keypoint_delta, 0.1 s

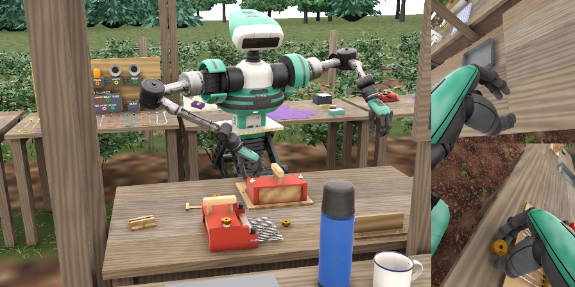R 121 644 1733, 0 100 0, 98 0 18, 21, tips 15 28 124, 24 64 125, 6 64 125, -10 41 58, -21 40 53. L 663 497 1822, 1 100 1, -44 0 90, 32, tips 15 -23 124, 24 -70 126, 6 -70 125, -10 -40 66, -21 -39 59. Base. Camera 1505, -1 28 96, 100 3 0

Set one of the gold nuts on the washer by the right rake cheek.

R500466471514499497484500499t501508498i499495498m500498499r500500500l500501499 L500500500502500496498500504t500501500i500499499m500499500r500500500l500500500 B500500500
